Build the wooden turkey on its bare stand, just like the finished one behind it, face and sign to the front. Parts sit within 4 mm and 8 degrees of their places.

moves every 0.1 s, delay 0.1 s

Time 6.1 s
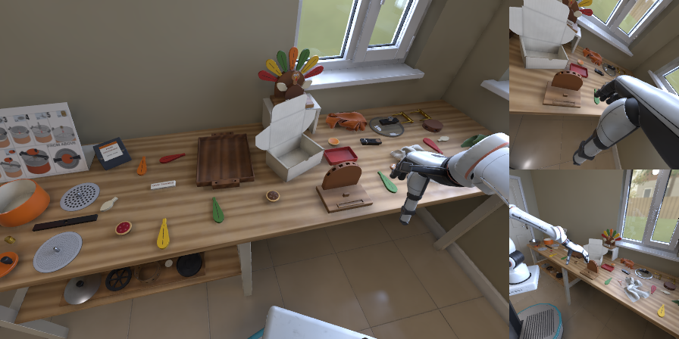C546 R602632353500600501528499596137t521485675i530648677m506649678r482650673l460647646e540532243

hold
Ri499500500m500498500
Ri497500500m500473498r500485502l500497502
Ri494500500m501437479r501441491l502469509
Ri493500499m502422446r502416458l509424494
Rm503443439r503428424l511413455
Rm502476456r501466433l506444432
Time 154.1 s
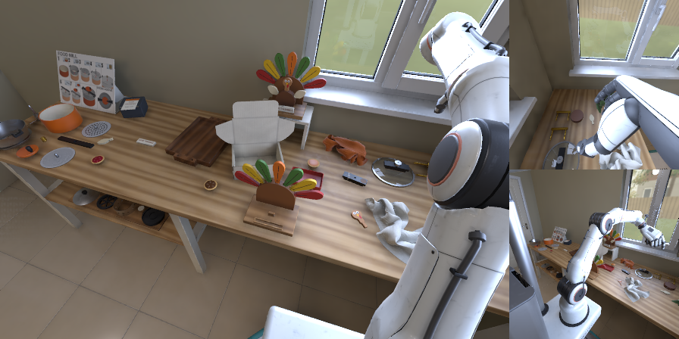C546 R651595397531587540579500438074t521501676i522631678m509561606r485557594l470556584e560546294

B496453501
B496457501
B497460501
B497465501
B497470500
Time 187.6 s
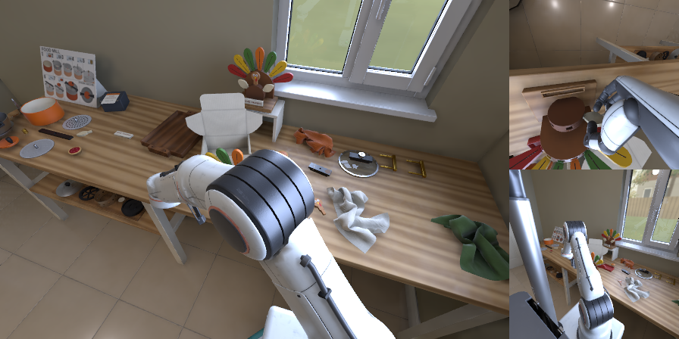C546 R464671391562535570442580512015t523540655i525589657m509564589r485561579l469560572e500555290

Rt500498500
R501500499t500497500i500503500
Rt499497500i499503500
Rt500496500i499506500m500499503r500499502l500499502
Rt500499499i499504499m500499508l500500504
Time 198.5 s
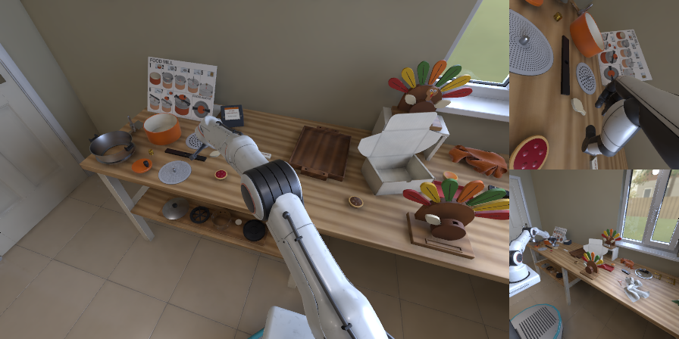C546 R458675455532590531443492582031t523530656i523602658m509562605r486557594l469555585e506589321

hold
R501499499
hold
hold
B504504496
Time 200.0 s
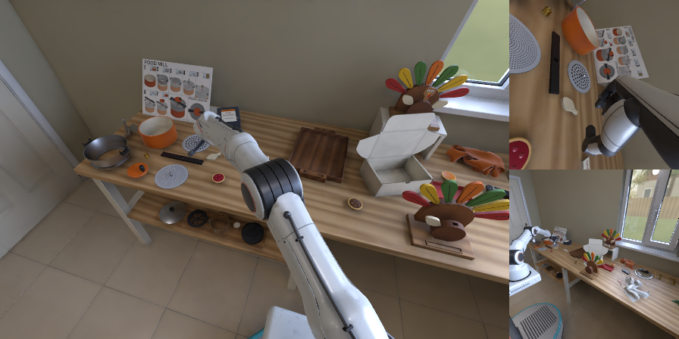C546 R457672454532590531443492582031t523530656i523602658m509562605r486557594l469555585e506588321

R492518504500499500500
R491523504500498500500
R493518504
R496510501
hold
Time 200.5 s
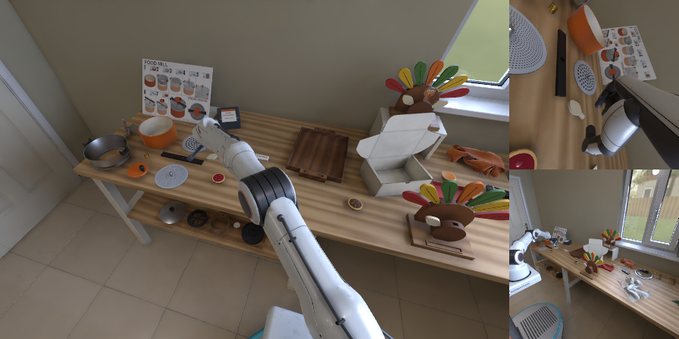C546 R454682457532590531442493581031t523530656i523602658m509562605r486557594l469555585e504599324

R500498499
hold
hold
R494507499501499500500
R487515500
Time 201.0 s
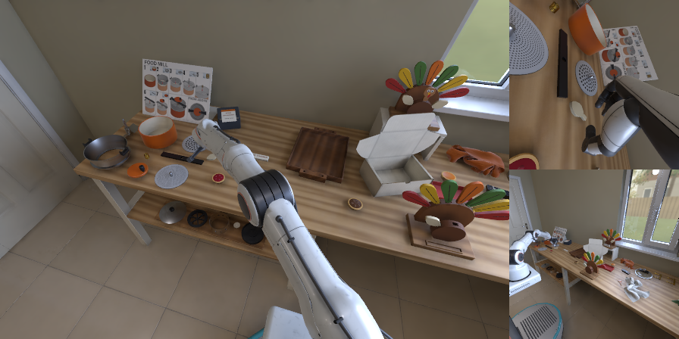C546 R453682457531590531442492581031t523530656i523602658m509562605r486557594l469555585e503600324

R486520500
R489516500
R495513499
R499510499
R501508500
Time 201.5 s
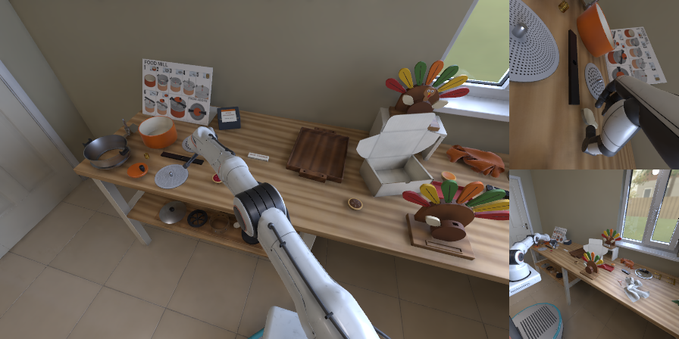C546 R447692457532589532441492580031t523530656i523602658m509562605r486557594l469555585e501613325

R501506499
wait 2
Rt502500502
Rt503500502
Rt503507500i500497499
R502500498t503505499i501495498
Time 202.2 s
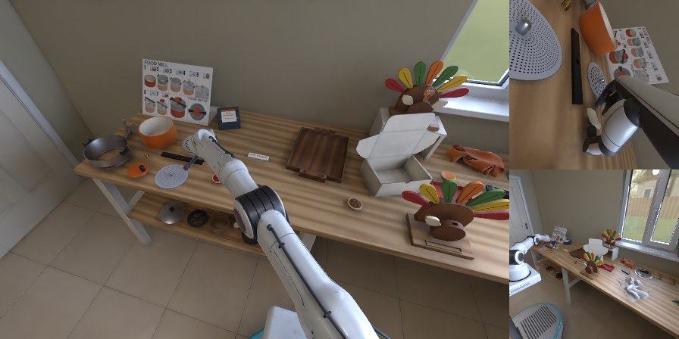C546 R447693458531589532441492580029t521531655i523602658m509562605r486557594l469555585e501614325

R502496496
R501494497i501496500
Rt501504500i501495500
hold
Rt500504500i500495500
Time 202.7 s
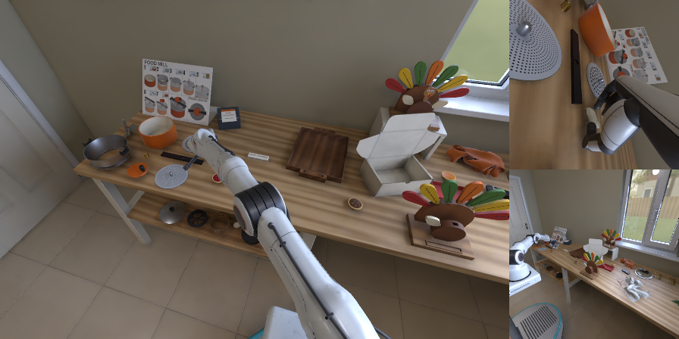C546 R447692457531589532441492580018t524539655i524594656m509562605r486557594l469555585e501610325

Ri500495500
Rt500502500i500495500
Rt500502500i501495500
Rt500503500i501495500
Rt500501499i500498499
Rt501506497i501493496m500500497r500500497l501501497
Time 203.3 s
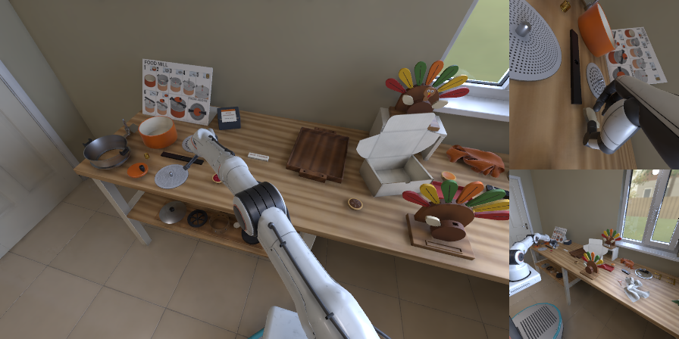C546 R447691457531589532441492580013t524541655i525589657m509562605r486557594l470555585e501610325

Rt501511495i502489494m500499495r500500496l501501496
Rt501513495i502487494r500500496
R501497498t501515495i502486494m500500495r500500496l501501496
R501491499m500500495r500500496
R502482499500500501500r500500496l501501497
R508476500499502502500i503486493m500500496r500501496l500501497
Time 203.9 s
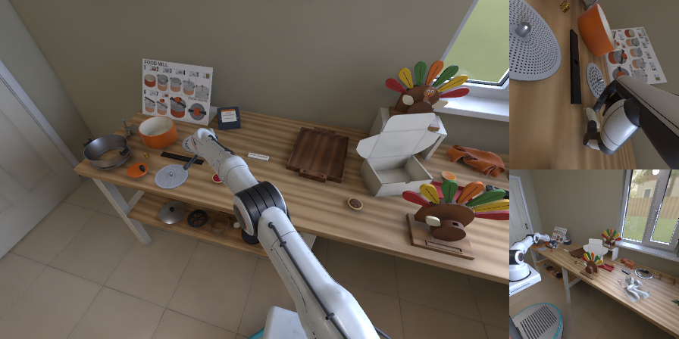C546 R447689457531589532441492580013t524541655i525589657m509561597r486557587l470557578e501608324

R517472502498504503500t502514494m500500496r499501496l500501497
R530471504496507506500
R540470506495510509500m500501496r499501496l500501497
R547469507495512510500
R548469505495512510500
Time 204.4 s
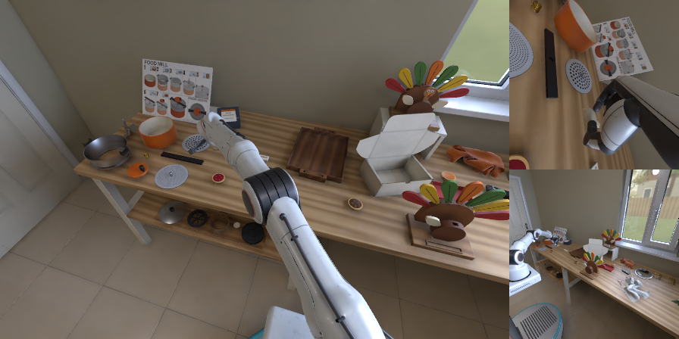C546 R461675459525594524452491587013t524541655i525589657m509562591r486558582l469559574e510594325

R548468504496512510500m500502498r500502499l500500499
R548469503496512510500
R549469502496512510500
R550469501497511510500r500502499
R549470499497511510500
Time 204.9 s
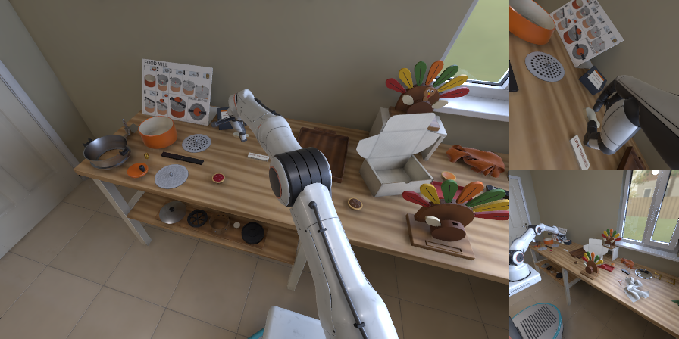C546 R486659461509599513475490596014t524541655i525589657m509564589r486560580l469559573e524579324

R549470498497512510500
R549471497498512510500
R549471496499511510500
R550472495499511510500
R551472494499511510500
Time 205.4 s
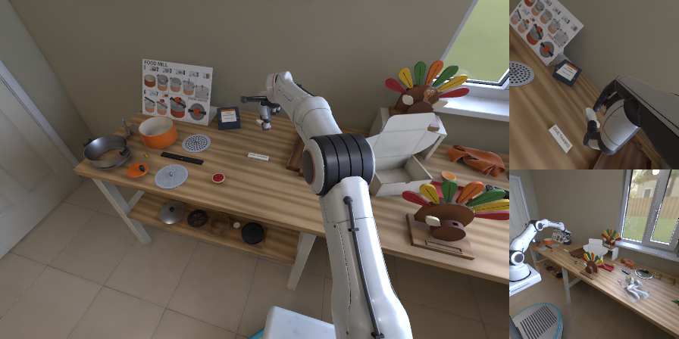C546 R512644460492599510498490599014t524541655i525589657m509564589r486561580l469559573e537568319

R551474493499511510500
R550474492500512510500
R550475490500512510500
R550475489500512510500
R551476488501512510500
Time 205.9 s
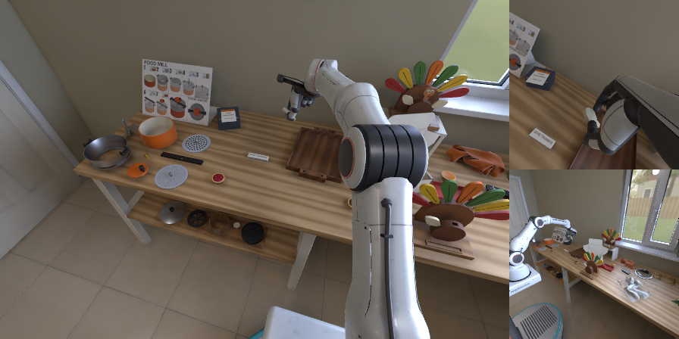C546 R538630457475596513521492597014t524541655i525589657m509564589r486561580l469559573e548559312

R551477487501512510500
R550479486501512510500
R550480485502512510500
R551480483502512510500
R551481482502513510500
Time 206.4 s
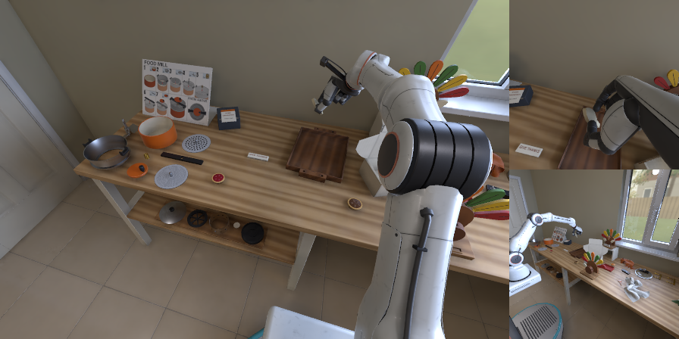C546 R565618451460589524544496590014t524541655i525589657m509564589r486561580l469559573e558552303

R550483482502513510500
R550484480502513510500
R550484478502513510500
R545486479502512510500
R528492487501507506500
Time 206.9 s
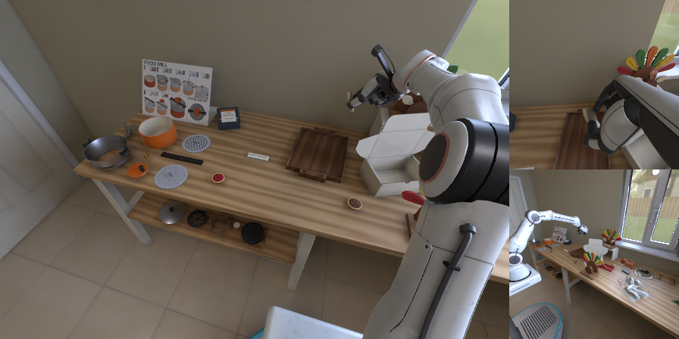C546 R591609442451578539565503576014t524541655i525589657m509564589r486561580l469559573e564547294

R510497495
R499500500500500500500
hold
Rt503514494
R499499498500500499500
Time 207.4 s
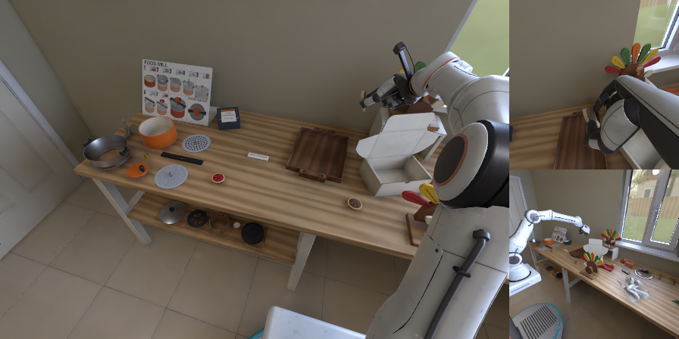C546 R596608440450576541568505573014t524541655i525589657m509564589r486561580l469559573e565547293

hold
R510496493501503502500
R530493483502509507500
R545490475503513510500
R549490471503513511500
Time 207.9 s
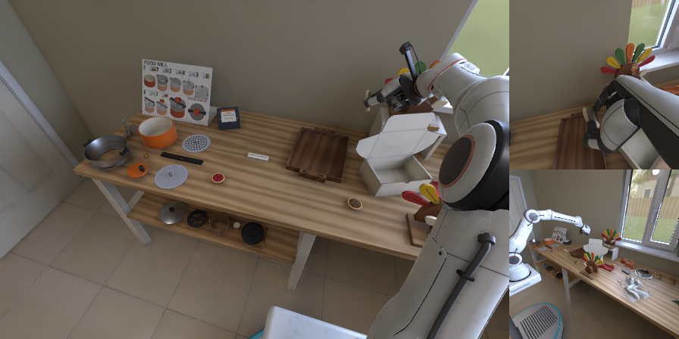C546 R604606436449572547574508567014t525541655i525589657m509564589r486561580l469559573e567545289

R548492470503513511500
R546494470503514511500
R544494468503514510500
R544496466503513510500
R542497465504513510500
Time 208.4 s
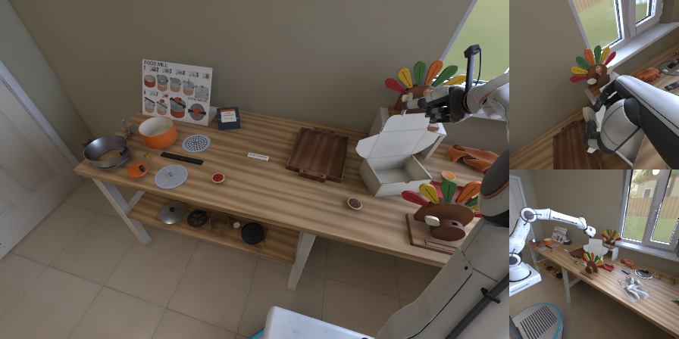C546 R630602420450558565585521548014t525541655i525589657m509564589r486561580l469559573e571542280

R541499465503513510500
R539500463503513509500
R538501461503513509500
R537503459503513509500
R536504459503513509500
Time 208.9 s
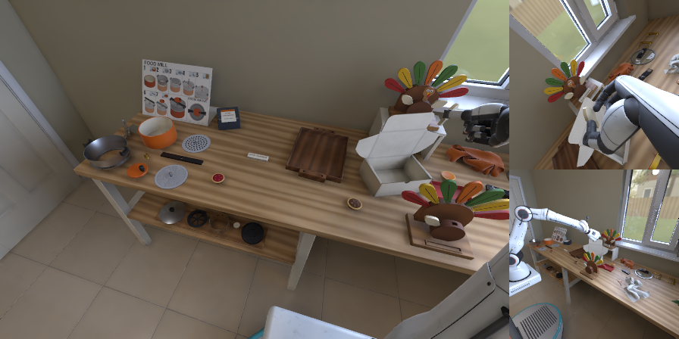C546 R653601402458544579589535528014t525541655i525589657m509564589r486561580l469559573e573540272

R533505458503513509500
R531507457503513508500
R529510456503513508500
R528512455503513508500
R526515455502512509500
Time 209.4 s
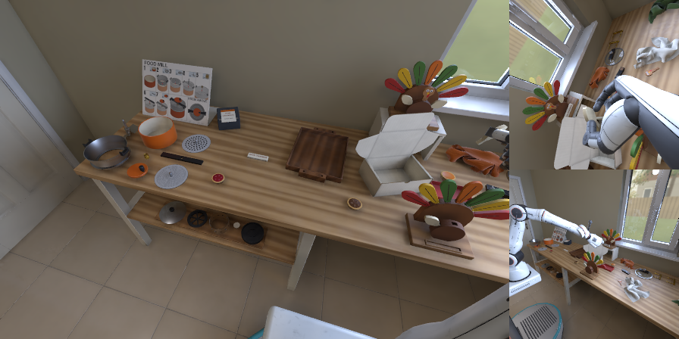C546 R671605379473533591587549509014t525541655i525589657m509564589r486561580l469559573e574539265

R523518456502512509500
R520523457502512509500
R517527458501511509500
R514533461500510509500
R510539465500510509500
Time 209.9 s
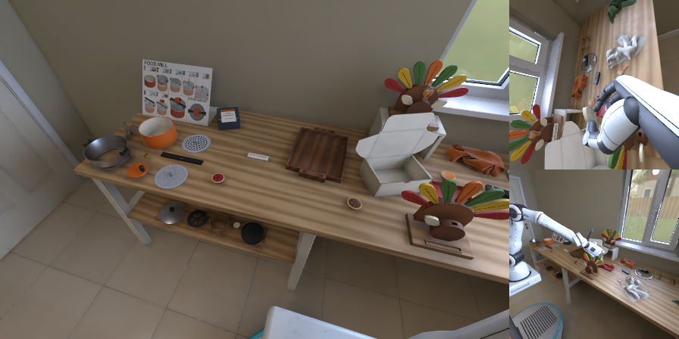C546 R684617356488526596577563493014t525541655i525589657m509564589r486561580l469559573e577539261

R505544471500509510500
R501547478499507510500
R498551485498505510500
R496553491498505510500
R494552495498504509500
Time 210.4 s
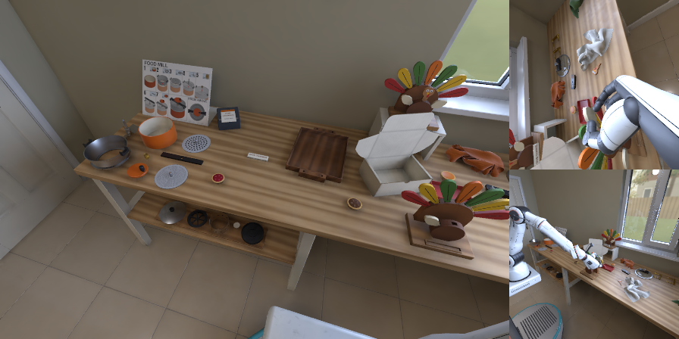C546 R687643344496525597562576483014t525541655i525589657m509564589r486561580l469559573e587544262

R492548497498504508500
R490541498498503507500
R487531500498502505500
R489518501
R493507501
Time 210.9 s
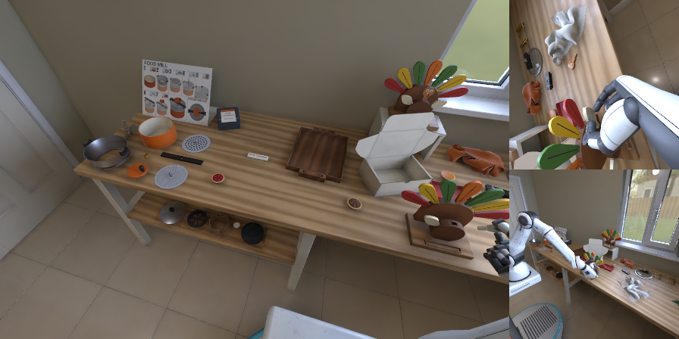C546 R683666343498527596551583478014t525541655i525589657m509564589r486561580l469559573e594549265

hold
hold
hold
hold
hold
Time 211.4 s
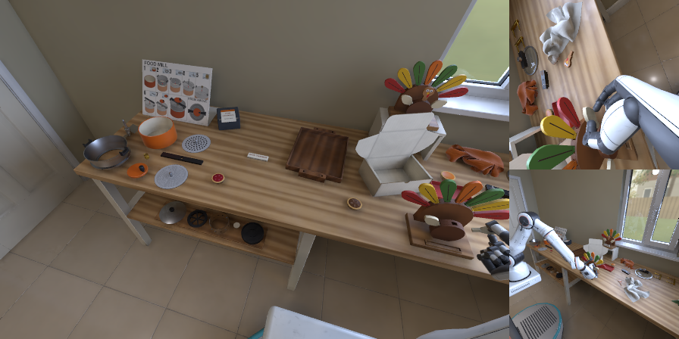C546 R682666343498528596551583477014t525541655i525589657m509564589r486561580l469559573e594549265

R498499500
R498499501
hold
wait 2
R496501501499498500500
R493504503497496499500
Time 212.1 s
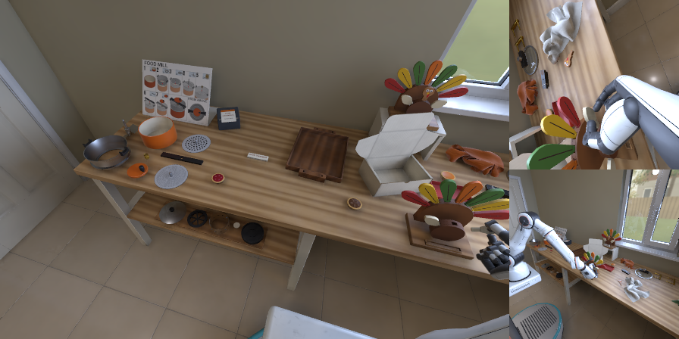C546 R682666343498528596551583477014t525541655i525589657m509564589r486561580l469559573e594549265

R492504504497496499500
R493503503499497499500
R494502502
R494502501
R495502501
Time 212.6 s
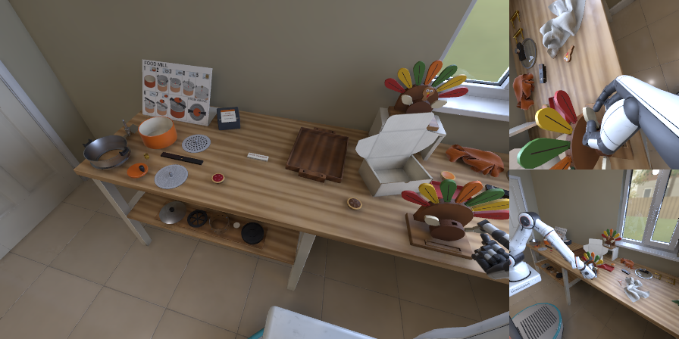C546 R678669345493531595554581478014t525541655i525589657m509564589r486561580l469559573e594549266

R496502501
hold
R498500500
hold
hold
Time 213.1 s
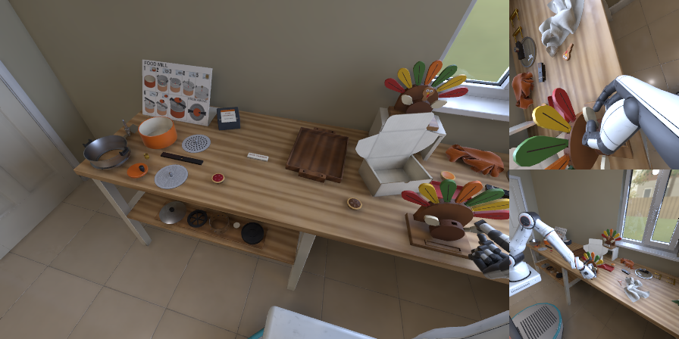C546 R677670345493530595553582478014t526541655i525589657m509564589r486561580l469559573e594550267

R495502501
R492504502
R491505502t499514495i502485492
R492504502t500511496i502489494
Rt500504499i501496499
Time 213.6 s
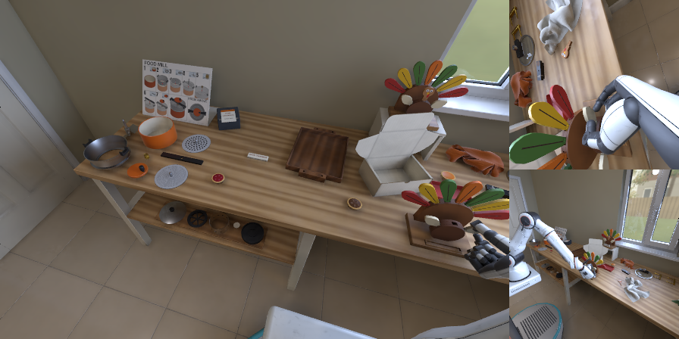C546 R674671346493530595553582478014t526541655i525588657m509564589r486561580l469559573e594549267

Rt501499500i500501501
R499499500t501498500i500502501
Rt501497500i500503500
Rt499496500i499506500m500499503r500499502l500499502
Ri499506499m500499508r500500505l500500504
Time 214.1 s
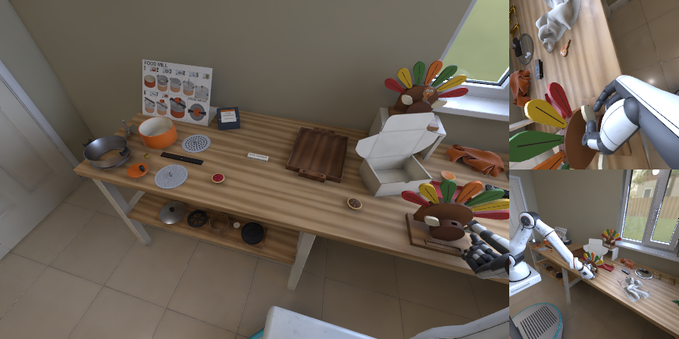C546 R673672346493531595553581478017t526539655i525590657m509564589r486561580l469559573e593549267

Rt498499499m500499508r500499506l501498504
Rm500500509r500495506l501498508
Rt499501500m500500508r500496506
Rm500499507r500498506l500500504
R500500499r500501505l501500502
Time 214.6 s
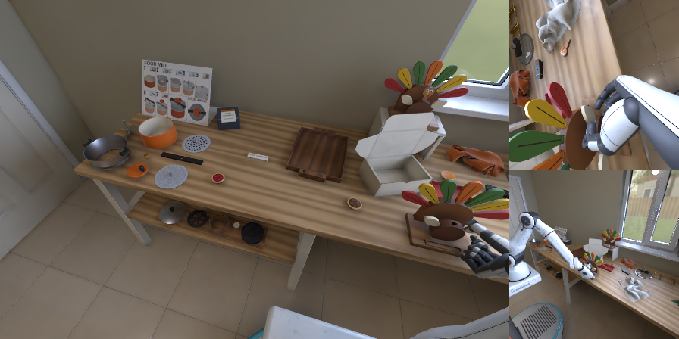C546 R673672346493531595554581478021t524538654i524596657m509563602r486556589l469556582e593549267

Rm500499502r500500503l501500502
Rr500500502
R499499500l500499502
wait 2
R499498491
R499496483
